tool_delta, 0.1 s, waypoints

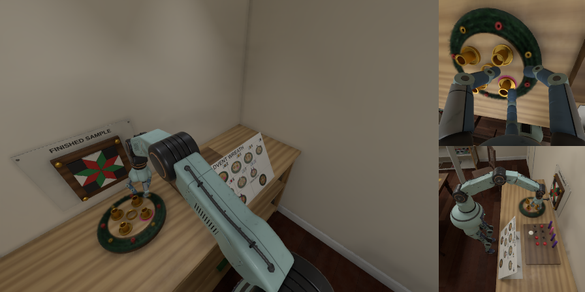R -374 659 517, -14 98 -13, 97 17 20, 47, tips 0 -31 147, 27 16 147, -27 16 146. Base. Camera 782, 0 60 80, 100 0 0

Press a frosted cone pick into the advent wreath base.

R514530496494503496501t500500499i500500500m500500500 B500501500
